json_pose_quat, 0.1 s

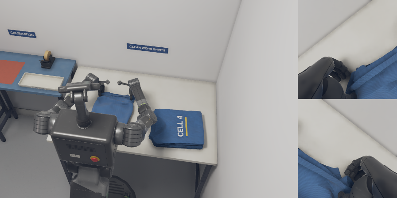R 615 -112 821, -18 7 -98, 98 2 -18, 43, tips 15 19 124, 21 76 125, 4 76 125, -13 76 122, -27 78 109. L 609 114 820, -18 -7 -98, -98 0 18, 42, tips 15 -19 124, 21 -75 125, 4 -76 126, -13 -76 122, -27 -78 109. Base. Camera -773 -375 2444, 65 6 -76, 14 -99 4
{"right": {"position": [0.615, -0.112, 0.821], "rotation": [0.090, -0.700, -0.707, 0.041], "gripper": 0.043, "thumb": [0.015, 0.019, 0.124], "index": [0.021, 0.076, 0.125], "middle": [0.004, 0.076, 0.125], "ring": [-0.013, 0.076, 0.122], "little": [-0.027, 0.078, 0.109]}, "left": {"position": [0.609, 0.114, 0.820], "rotation": [0.087, 0.704, -0.703, -0.040], "gripper": 0.042, "thumb": [0.015, -0.019, 0.124], "index": [0.021, -0.075, 0.125], "middle": [0.004, -0.076, 0.126], "ring": [-0.013, -0.076, 0.122], "little": [-0.027, -0.078, 0.109]}, "base": [0.000, 0.000, 0.000]}

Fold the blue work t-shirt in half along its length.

{"right": {"position": [0.612, -0.112, 0.820], "rotation": [0.096, -0.700, -0.706, 0.051], "gripper": 0.036, "thumb": [0.015, 0.022, 0.124], "index": [0.021, 0.071, 0.125], "middle": [0.004, 0.071, 0.125], "ring": [-0.013, 0.071, 0.122], "little": [-0.027, 0.073, 0.109]}, "left": {"position": [0.606, 0.113, 0.820], "rotation": [0.098, 0.704, -0.702, -0.051], "gripper": 0.032, "thumb": [0.016, -0.029, 0.122], "index": [0.021, -0.071, 0.124], "middle": [0.004, -0.073, 0.125], "ring": [-0.013, -0.071, 0.122], "little": [-0.027, -0.073, 0.109]}}
